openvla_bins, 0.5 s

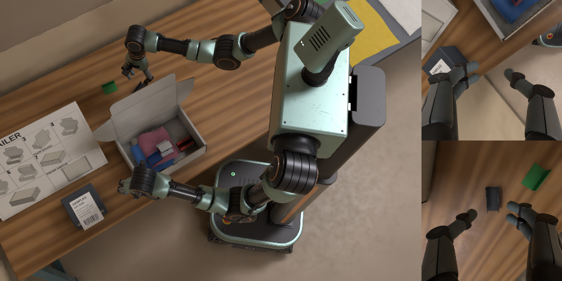R -279 -240 1772, -11 46 88, -87 -48 14, 48, tips 0 -33 145, 12 32 147, -12 32 147. L -255 171 1555, -25 23 94, 95 23 19, 41, tips 0 29 146, 12 -29 147, -12 -29 147. Base. Camera 2476, 6 -37 -93

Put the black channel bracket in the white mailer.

125 141 163 128 129 129 97 128 128 128 128 128 128 128 128 128 128 128 128 128 128 128 82 128 128 128 128 128 128 128 128 128 128 128 128
